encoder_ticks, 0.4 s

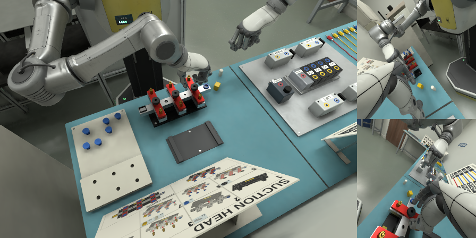R joints 78 28 -58 117 85 -68 5, 475 142 117, 0 0 -100, -12 99 0, 36, tips 14 24 134, 26 77 136, 7 77 135, -11 43 71. L joints -2 90 25 133 126 -75 -34, 393 355 152, 0 0 -100, -18 98 0, 28, tips 15 -20 122, 16 -82 123, 7 -47 80, -11 -43 71. Torso joints 629. Base. Camera 911 -21 642, -50 13 -86, 25 97 0
2932,2365,1390,3374,3013,1270,2100,36,14,24,134,26,77,136,7,77,135,-11,43,71,2020,3072,2334,3565,3485,1189,1659,28,15,-20,122,16,-82,123,7,-47,80,-11,-43,71,629,0,0,2048

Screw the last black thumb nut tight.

2916,2345,1372,3354,3010,1282,2051,36,14,24,134,26,77,136,7,76,135,-11,43,70,2019,3071,2334,3566,3485,1189,1659,28,14,-19,122,16,-81,123,7,-47,80,-11,-43,71,629,0,0,2048
